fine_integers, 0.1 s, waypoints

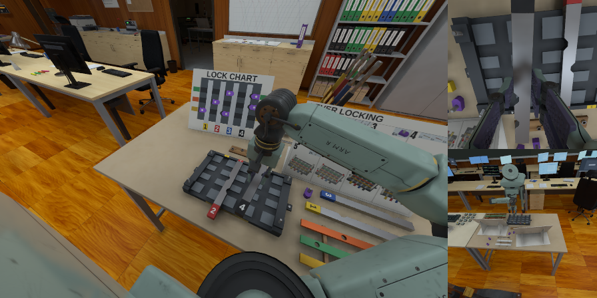R 542 67 112, 1 0 -100, 9 100 0, 26. Base. Camera 230 37 512, 65 32 -68, 44 -90 0
54168,6664,11174,1358,31303,72,2554,0,0,0

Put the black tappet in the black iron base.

52102,3260,6447,-46,31415,21,1474,-48,-7,-1
